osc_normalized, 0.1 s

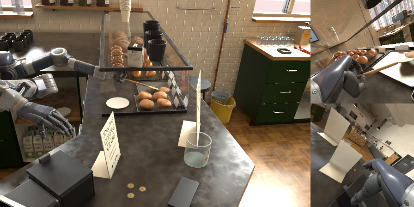R 457 -472 201, 36 -11 -93, 88 -29 38, 96, tips 15 -12 123, 21 106 124, 4 106 125, -13 107 122, -28 104 102. L 743 275 64, 47 31 -83, -35 -80 -49, 1, tips 19 -35 107, 18 -56 110, 7 -45 63, -10 -43 56, -22 -42 50. Camera 645 -1258 750, 17 86 -49, 98 -17 5

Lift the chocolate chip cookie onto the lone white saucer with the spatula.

[0.000, 0.000, 0.000, 0.000, 0.000, 0.000, -1.00, 0.000, 0.000, 0.000, 0.000, 0.000, 0.000, 0.000, 0.000, 0.000, 0.000, 0.000, 0.000, 0.000, 0.000, 0.000, 0.000, -0.004, -0.001, 0.030, -0.007, -0.007, 1.00, 0.000, 0.000, 0.000, 0.000, 0.000, 0.000, 0.000, 0.000, 0.000, 0.000, 0.000, 0.000, 0.000, 0.000, 0.000]
